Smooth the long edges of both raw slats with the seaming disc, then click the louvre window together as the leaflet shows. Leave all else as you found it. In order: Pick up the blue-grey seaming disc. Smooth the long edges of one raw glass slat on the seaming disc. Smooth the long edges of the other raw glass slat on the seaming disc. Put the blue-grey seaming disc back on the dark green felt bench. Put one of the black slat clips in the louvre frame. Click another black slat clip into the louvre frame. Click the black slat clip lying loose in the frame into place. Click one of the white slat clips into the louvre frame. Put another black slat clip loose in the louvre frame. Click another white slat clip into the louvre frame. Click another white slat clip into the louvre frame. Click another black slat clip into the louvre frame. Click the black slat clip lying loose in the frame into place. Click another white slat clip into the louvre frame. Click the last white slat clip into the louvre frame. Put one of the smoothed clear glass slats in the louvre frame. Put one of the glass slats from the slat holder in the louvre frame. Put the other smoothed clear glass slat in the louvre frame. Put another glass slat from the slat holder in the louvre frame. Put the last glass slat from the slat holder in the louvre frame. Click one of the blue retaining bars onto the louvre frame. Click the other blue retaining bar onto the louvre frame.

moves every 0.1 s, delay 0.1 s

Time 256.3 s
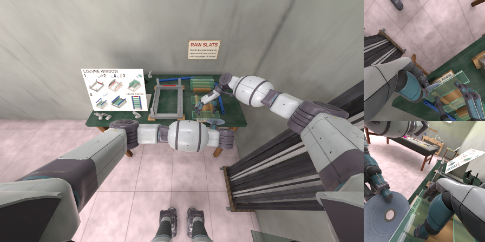C554 R539671388500598480401498487091t521499653i534611655m510608653e614588313 L542665360513522597497403523000t521454653i532434654m507434653e426617312 E500554

Rt501508501i500499500 L486501505
Rt501509501 L530501504
L558501503
L564501503
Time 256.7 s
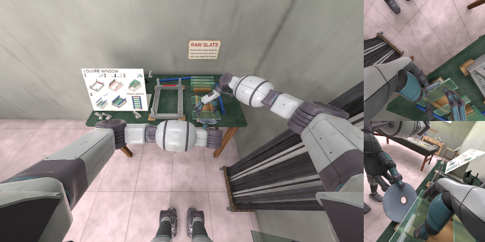C554 R540671388500598480401498487091t521498652i534610655m510608653e615588313 L541665361513522597497403523000t520453653i532434654m507434653e431617313 E500554

Rt501509501 L562501503
Rt501507501 L554501505
L515502505
Ri500501500 L471502504
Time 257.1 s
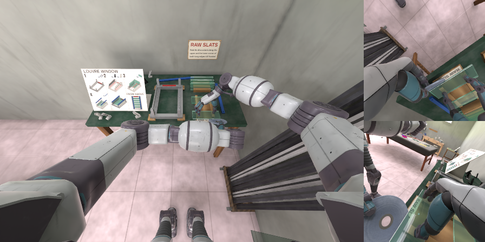C554 R539671388500598480401498487090t520499652i534610655m510609653e614588314 L562665361511522597497403522000t519453653i533434654m507433654e449618313 E500554

Rt501506501 L442502505
L435501506
L436501506
L443502505m501513494
